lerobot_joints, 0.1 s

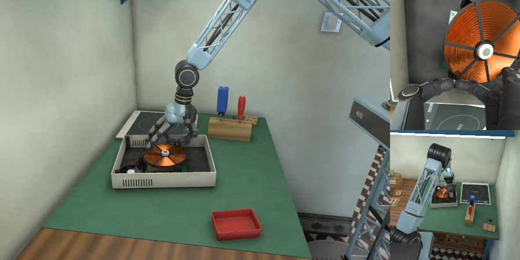R joints 26 50 15 99 -26 27 -8, 758 -183 57, 12 -4 -99, 96 25 10, 1, tips 0 -14 158, 30 109 169, 0 10 160, -30 108 169. Torso joints 562. Base. Camera 685 741 557, 0 -90 -43, -100 -2 4
{"j1.pos": 25.7, "j2.pos": 50.0, "j3.pos": 15.3, "j4.pos": 98.8, "j5.pos": -26.4, "j6.pos": 27.5, "j7.pos": -8.1, "grip.pos": 1, "thumb_x.pos": 0.0, "thumb_y.pos": -14.3, "thumb_z.pos": 158.3, "index_x.pos": 30.3, "index_y.pos": 108.6, "index_z.pos": 169.5, "middle_x.pos": 0.0, "middle_y.pos": 10.0, "middle_z.pos": 160.2, "ring_x.pos": -30.3, "ring_y.pos": 107.7, "ring_z.pos": 169.2, "t1.pos": 561.6, "forward.pos": 0.0, "left.pos": 0.0, "turn_left.pos": 0.0}

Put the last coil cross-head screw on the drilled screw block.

{"j1.pos": 25.7, "j2.pos": 50.0, "j3.pos": 15.3, "j4.pos": 98.8, "j5.pos": -26.4, "j6.pos": 27.5, "j7.pos": -8.1, "grip.pos": 0, "thumb_x.pos": 0.0, "thumb_y.pos": -7.8, "thumb_z.pos": 154.9, "index_x.pos": 30.3, "index_y.pos": 102.5, "index_z.pos": 173.0, "middle_x.pos": 0.0, "middle_y.pos": 0.8, "middle_z.pos": 155.0, "ring_x.pos": -30.3, "ring_y.pos": 99.6, "ring_z.pos": 174.3, "t1.pos": 561.6, "forward.pos": 0.0, "left.pos": 0.0, "turn_left.pos": 0.0}
